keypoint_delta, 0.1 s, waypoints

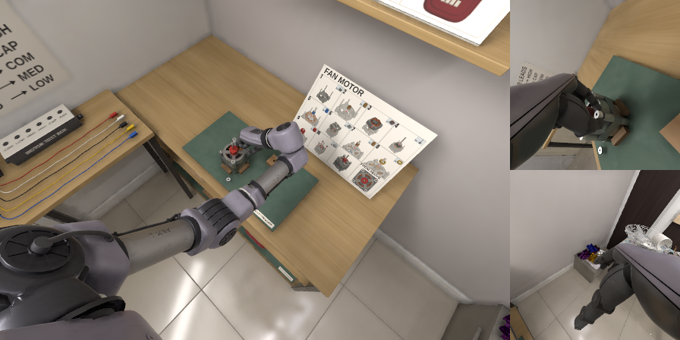R 430 587 -134, 12 94 32, 94 0 -35, 96, tips 15 -12 123, 26 105 124, 5 106 125, -16 106 122, -40 102 103. L -28 729 453, -35 93 -13, 62 12 -77, 4, tips 15 -33 124, 22 -60 125, 5 -44 74, -11 -39 66, -27 -37 59. Base. Head 43 63. Camera 833, 0 89 45, 100 0 0

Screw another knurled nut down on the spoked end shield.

R501499500498500500498501500 L501500479483500542505500542t502485496i499515494m500500497r500500498l500500498 B500500500 E499500
